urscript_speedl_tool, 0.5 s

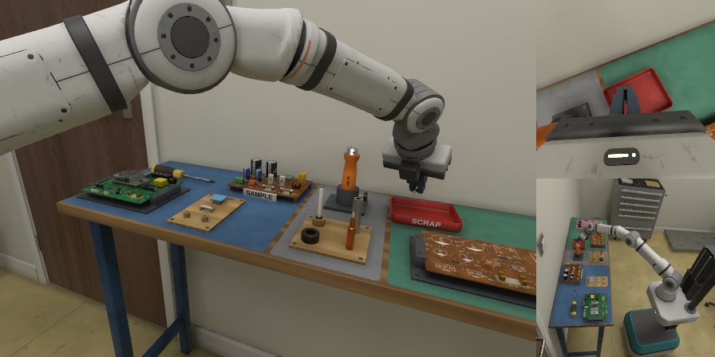R 323 226 607, 40 79 47, 76 0 -65, 5. Base. Camera 294, 1 33 94, 100 -2 0

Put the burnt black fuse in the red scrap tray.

speedl(in_tool([-0.039, -0.015, 0.046, 0.00, 0.00, 0.00]), a=5)
rq_move(255)
set_base([0.000, 0.000, 0.000])
